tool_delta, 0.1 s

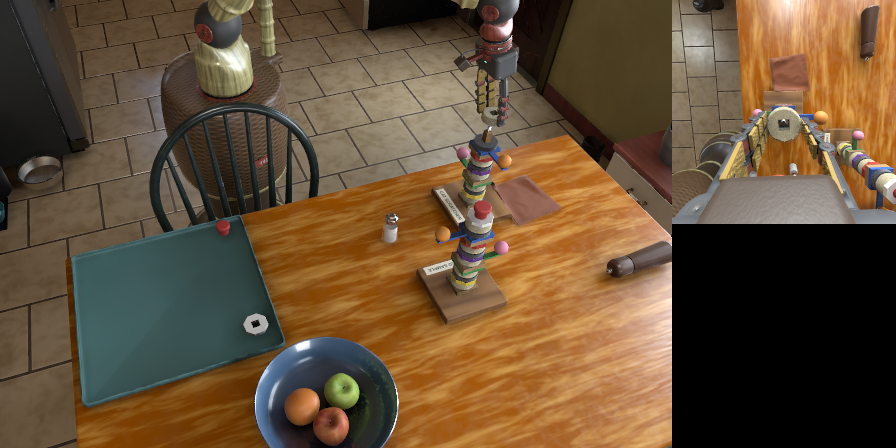R 378 813 1125, 19 98 6, 36 -1 -93, 53. Base. Camera 1130, 1 73 68, 100 -1 0

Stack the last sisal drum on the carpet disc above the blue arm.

R493499520500502499491
